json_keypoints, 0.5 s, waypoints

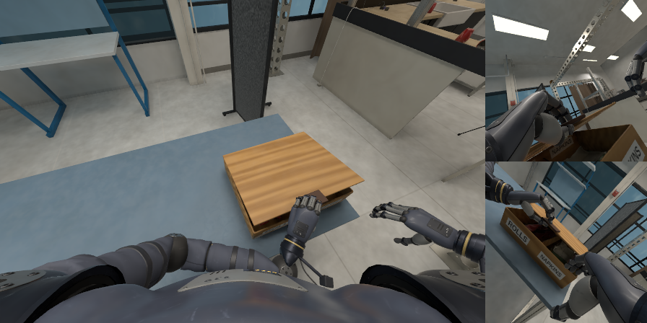R 251 -454 182, 20 16 -97, 78 57 26, 79, tips 15 0 124, 21 94 125, 4 94 125, -12 94 122, -28 95 107. L 319 -241 197, 73 -54 -43, -45 10 -89, 4, tips 16 -37 124, 21 -56 124, 4 -57 124, -13 -56 122, -27 -56 109. Base. Head 0 54. Camera 122 0 716, 58 0 -81, 0 -100 0
{"right": {"points": [226.3, -472.6, 298.2, 212.3, -482.0, 169.5, 289.3, -425.2, 195.1], "thumb": [14.7, -0.2, 124.5], "index": [21.5, 93.7, 125.4], "middle": [3.8, 94.0, 125.4], "ring": [-12.4, 94.4, 121.5], "little": [-27.8, 95.5, 106.8]}, "left": {"points": [231.8, -176.0, 248.2, 313.6, -239.3, 186.1, 324.4, -241.8, 207.7], "thumb": [15.5, -37.0, 123.7], "index": [20.6, -55.8, 123.8], "middle": [3.8, -56.7, 124.2], "ring": [-12.7, -56.4, 122.1], "little": [-27.5, -55.8, 109.1]}, "base": [0.0, 0.0, 0.000], "head": [0.000, 0.948]}

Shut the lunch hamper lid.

{"right": {"points": [227.1, -472.4, 298.1, 213.0, -481.9, 169.4, 290.1, -425.0, 195.0], "thumb": [14.8, -0.1, 124.5], "index": [21.4, 93.0, 125.3], "middle": [3.8, 93.6, 125.4], "ring": [-12.6, 95.1, 121.5], "little": [-27.4, 95.1, 106.4]}, "left": {"points": [225.7, -181.5, 203.6, 312.6, -241.9, 146.1, 320.2, -245.1, 164.4], "thumb": [16.4, -53.4, 117.6], "index": [20.6, -50.3, 122.2], "middle": [3.8, -54.8, 124.2], "ring": [-12.6, -55.4, 121.8]}, "head": [-0.002, 0.948]}
